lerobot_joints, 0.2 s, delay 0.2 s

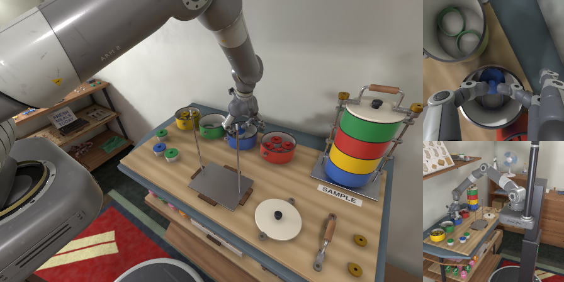R joints 25 63 26 79 -31 44 22, 721 -39 72, 10 18 -98, 86 -51 -1, 14, tips 0 -21 158, 30 102 174, 0 16 160, -30 95 176. Torso joints 865. Base. Camera 115 -411 582, 58 52 -62, 60 -79 -11
{"j1.pos": 25.0, "j2.pos": 63.5, "j3.pos": 26.5, "j4.pos": 79.4, "j5.pos": -30.9, "j6.pos": 44.2, "j7.pos": 21.6, "grip.pos": 9, "thumb_x.pos": 0.0, "thumb_y.pos": -20.9, "thumb_z.pos": 157.5, "index_x.pos": 30.3, "index_y.pos": 102.2, "index_z.pos": 173.6, "middle_x.pos": 0.0, "middle_y.pos": 16.5, "middle_z.pos": 159.7, "ring_x.pos": -30.3, "ring_y.pos": 95.4, "ring_z.pos": 175.5, "t1.pos": 865.4, "forward.pos": 0.0, "left.pos": 0.0, "turn_left.pos": 0.0}

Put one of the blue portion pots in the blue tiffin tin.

{"j1.pos": 25.1, "j2.pos": 62.6, "j3.pos": 26.6, "j4.pos": 80.0, "j5.pos": -30.8, "j6.pos": 44.5, "j7.pos": 21.6, "grip.pos": 13, "thumb_x.pos": 0.0, "thumb_y.pos": -23.3, "thumb_z.pos": 157.5, "index_x.pos": 30.3, "index_y.pos": 105.5, "index_z.pos": 172.4, "middle_x.pos": 0.0, "middle_y.pos": 19.5, "middle_z.pos": 159.8, "ring_x.pos": -30.3, "ring_y.pos": 99.7, "ring_z.pos": 173.8, "t1.pos": 865.5, "forward.pos": -0.2, "left.pos": 0.0, "turn_left.pos": 0.0}
